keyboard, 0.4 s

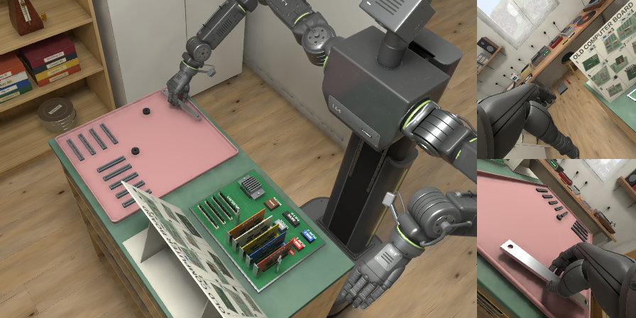R -151 1172 1191, 0 100 0, -74 0 -67, 15, tips 12 25 105, 20 51 106, 5 53 105, -8 35 51, -18 34 46. L 287 861 397, 0 100 0, 79 0 61, 81, tips 13 10 103, 18 -89 104, 3 -90 105, -11 -90 102, -24 -88 86. Base. Camera 1202, 3 78 63, 100 -4 0

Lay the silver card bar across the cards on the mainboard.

R> d23 r33 s83 x14
